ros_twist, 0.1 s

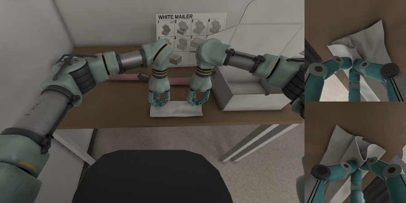R 506 -200 50, -14 0 -99, -99 -5 14, 4, tips 0 -5 145, 10 8 147, -10 8 147. L 498 -29 51, -14 0 -99, 99 6 -14, 5, tips 0 5 145, 10 -8 147, -11 -8 147. Base. Head 0 50. Camera 104 -1 535, 64 0 -77, 0 -100 0

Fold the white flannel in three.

right_twist: {linear: {x: 0.035, y: 0.005, z: -0.026}, angular: {x: 0.01, y: 0.13, z: -0.02}}
right_gripper: {position: 0.001}
right_thumb: {thumb_x: 0.000, thumb_y: 0.000, thumb_z: 0.000}
right_index: {index_x: 0.000, index_y: 0.000, index_z: 0.000}
right_middle: {middle_x: 0.000, middle_y: 0.000, middle_z: 0.000}
left_twist: {linear: {x: 0.028, y: 0.005, z: -0.027}, angular: {x: 0.01, y: 0.12, z: -0.01}}
left_gripper: {position: 0.000}
left_thumb: {thumb_x: 0.000, thumb_y: 0.000, thumb_z: 0.000}
left_index: {index_x: 0.000, index_y: 0.000, index_z: 0.000}
left_middle: {middle_x: 0.000, middle_y: 0.000, middle_z: 0.000}
cmd_vel: {linear: {x: 0.000, y: 0.000}, angular: {z: 0.00}}
head: {pan: 0.00, tilt: 0.00}
